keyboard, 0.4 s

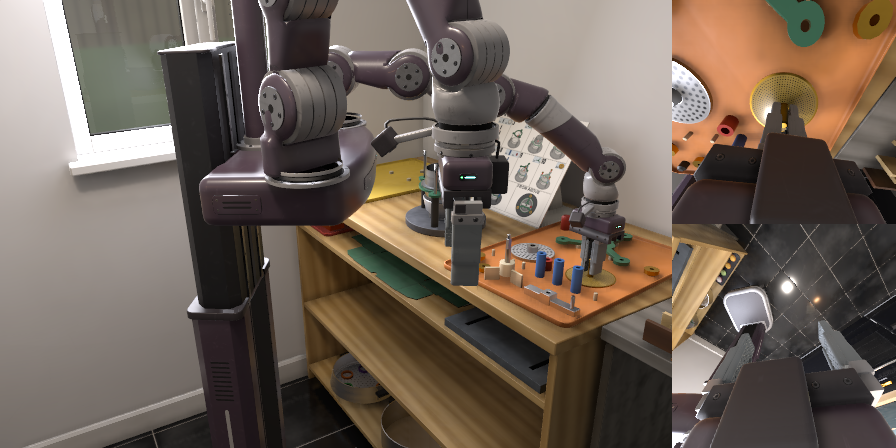R 132 273 589, 0 100 0, -12 0 -99, 94. L 523 542 1077, -1 100 0, 48 0 -88, 11. Base. Camera 572, -2 36 93, 100 5 0

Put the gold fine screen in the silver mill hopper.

L> a14 r57 w22 x11
